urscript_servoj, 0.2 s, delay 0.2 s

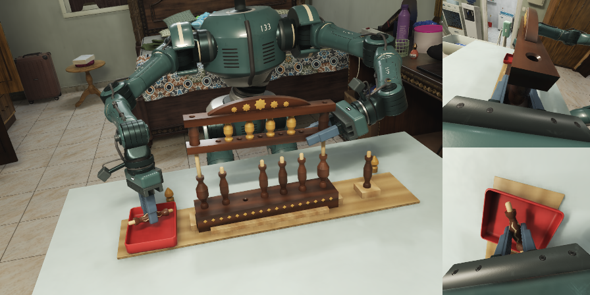R joints 72 44 -68 62 71 -81 -102, 613 -368 49, 19 0 -98, -87 -46 -17, 20. L joints 86 25 -94 50 -13 64 -90, 617 33 197, 0 -96 -28, -100 0 0, 33. Torso joints 338. Base. Camera 1441 -247 623, -89 8 -45, 14 98 -11
servoj([1.2615, 0.7607, -1.1861, 1.0763, 1.2476, -1.4194, -1.7767]) # right
rq_move(209) # right
servoj([1.5022, 0.4352, -1.6485, 0.8751, -0.2350, 1.1120, -1.5718]) # left
rq_move(179) # left
set_torso([0.338])
set_base([0.000, 0.000, 0.0000])

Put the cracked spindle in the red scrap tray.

servoj([1.2321, 0.7441, -1.1871, 1.0390, 1.2419, -1.3851, -1.7909]) # right
rq_move(174) # right
servoj([1.5097, 0.4371, -1.6573, 0.8784, -0.2443, 1.1122, -1.5636]) # left
rq_move(255) # left
set_base([0.000, 0.000, 0.0002])
